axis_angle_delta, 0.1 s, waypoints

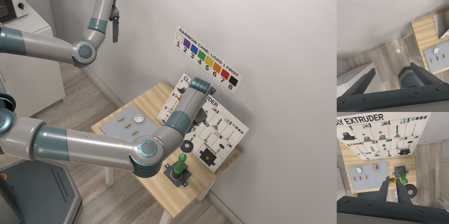R 717 -354 309, 0 0 -100, -4 -100 0, 24. L 675 308 310, 0 0 -100, 0 -100 0, 128. Base. Camera 146 -857 1434, 39 44 -81, 85 -51 13

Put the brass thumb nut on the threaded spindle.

right position: -2.0 -6.8 3.1; rotation: -0.20 0.11 -0.97 1.4; gripper: 1.9
left position: 0.0 0.0 0.0; rotation: -0.36 -0.93 -0.04 0.1
base: 0.0 0.0 0.0
